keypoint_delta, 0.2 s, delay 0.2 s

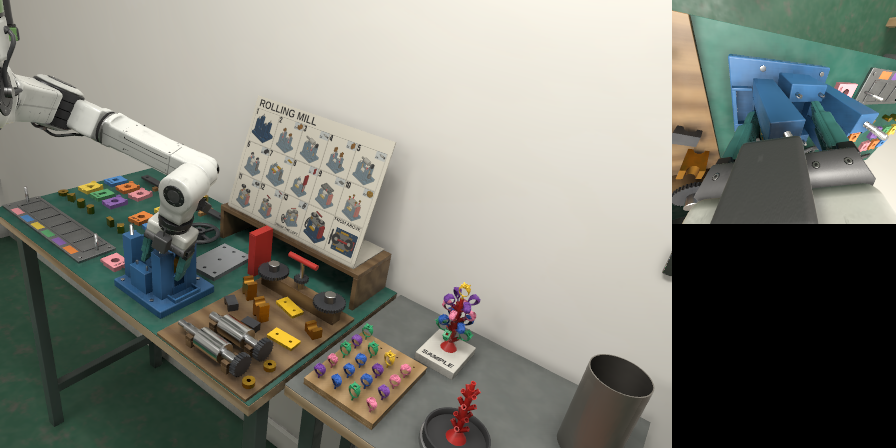R -303 655 992, -26 94 21, -91 -31 27, 75. Base. Camera 741, 6 46 89, 99 -12 0

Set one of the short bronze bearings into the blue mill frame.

R514510488474500520474472515 B500500500
